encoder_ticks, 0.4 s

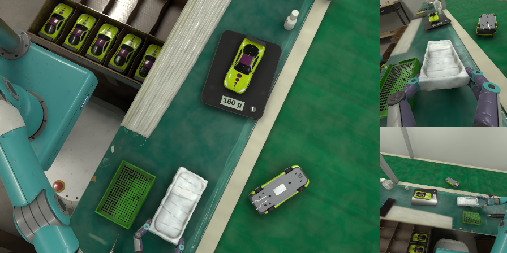R joints 32 74 38 5 131 -72, 532 -92 54, 4 89 -46, 98 -12 -15, 71, tips 0 -43 122, 10 42 123, -10 43 123. Torso joints 417. Camera 573 -16 1047, -10 18 -98, 90 44 -1
2416,2895,2476,2105,3534,1229,71,0,-43,122,10,42,123,-10,43,123,417

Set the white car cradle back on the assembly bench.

2416,2897,2516,2124,3438,1154,56,0,-7,114,10,14,119,-10,13,119,417
